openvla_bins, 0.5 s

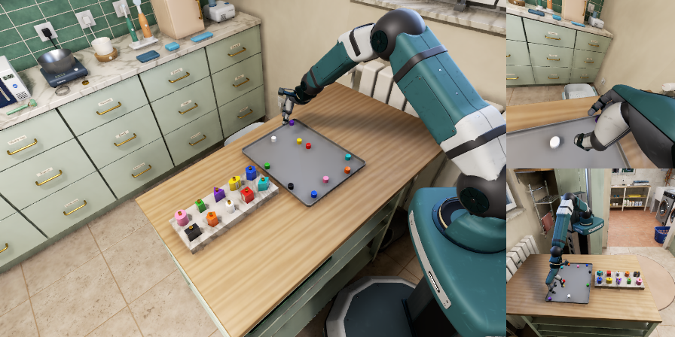R 121 -198 1156, -29 72 63, 5 -64 76, 27, tips 15 17 125, 15 76 125, 6 44 74. Base. Camera 1550, -9 -69 -72

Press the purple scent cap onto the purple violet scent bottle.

153 126 165 129 136 140 72 128 128 128 128 128 128 128 128 128 128 128 128
